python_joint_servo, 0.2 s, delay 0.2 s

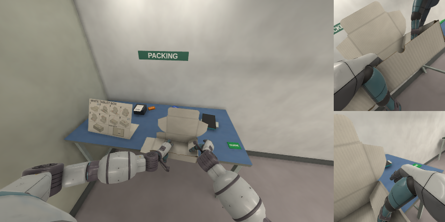R joints 30 26 -45 107 -11 -68 109, 689 -50 868, 46 45 -76, 74 -67 5, 119, tips 23 -10 151, 30 129 153, 6 131 154. L joints 37 49 -66 109 -15 -48 79, 625 160 792, 38 -6 -92, -91 13 -39, 116, tips 23 9 151, 30 -125 155, 6 -130 154. Torso joints 554. Base. Head 17 36. Camera 130 25 1550, 78 23 -58, 29 -96 0
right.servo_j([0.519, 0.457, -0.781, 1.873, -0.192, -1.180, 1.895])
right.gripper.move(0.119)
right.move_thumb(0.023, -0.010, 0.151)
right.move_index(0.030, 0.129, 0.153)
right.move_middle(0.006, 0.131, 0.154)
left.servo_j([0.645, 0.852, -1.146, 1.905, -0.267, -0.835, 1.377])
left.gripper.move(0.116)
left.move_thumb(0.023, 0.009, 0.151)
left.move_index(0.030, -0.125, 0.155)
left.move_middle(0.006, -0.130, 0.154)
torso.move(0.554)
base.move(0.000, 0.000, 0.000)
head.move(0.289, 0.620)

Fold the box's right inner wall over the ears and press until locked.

right.servo_j([0.523, 0.457, -0.781, 1.872, -0.193, -1.179, 1.892])
right.gripper.move(0.117)
right.move_thumb(0.018, -0.008, 0.151)
left.servo_j([0.667, 0.850, -1.161, 1.893, -0.204, -0.844, 1.347])
left.gripper.move(0.101)
left.move_thumb(0.022, 0.009, 0.151)
left.move_index(0.029, -0.112, 0.158)
left.move_middle(0.006, -0.126, 0.156)
torso.move(0.553)
